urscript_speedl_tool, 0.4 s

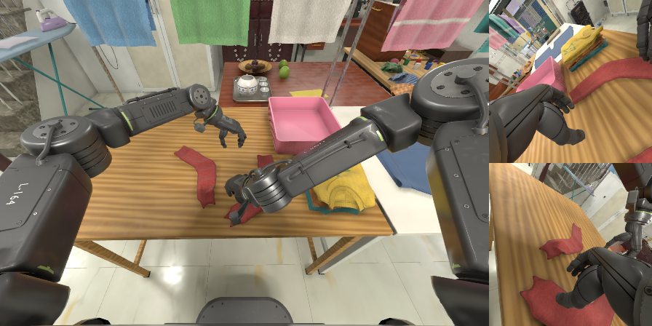R -23 459 266, -3 100 3, -59 -4 81, 40, tips 13 13 104, 17 66 105, 4 66 105, -11 66 102, -23 68 91. L -43 429 469, -1 100 0, -99 -1 -13, 40, tips 12 -13 105, 18 -65 106, 3 -66 106, -11 -66 102, -23 -68 92. Base. Head 0 48. Camera 1309, 0 75 67, 100 0 0

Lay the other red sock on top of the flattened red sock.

speedl(in_tool([0.001, -0.017, 0.023, 0.05, -0.02, -0.09]), a=5) # right
rq_move(129) # right
set_thumb([0.000, 0.000, 0.000]) # right
set_index([0.000, 0.000, 0.000]) # right
set_middle([0.000, 0.000, 0.000]) # right
set_ring([0.000, 0.000, 0.000]) # right
set_little([0.000, 0.000, 0.000]) # right
speedl(in_tool([0.045, -0.176, 0.043, -0.01, -0.01, 0.05]), a=5) # left
rq_move(129) # left
set_thumb([0.000, 0.000, 0.000]) # left
set_index([0.000, 0.000, 0.000]) # left
set_middle([0.000, 0.000, 0.000]) # left
set_ring([0.000, 0.000, 0.000]) # left
set_little([0.000, 0.000, 0.000]) # left
set_base([0.000, 0.000, 0.000])
set_head([0.00, 0.00])
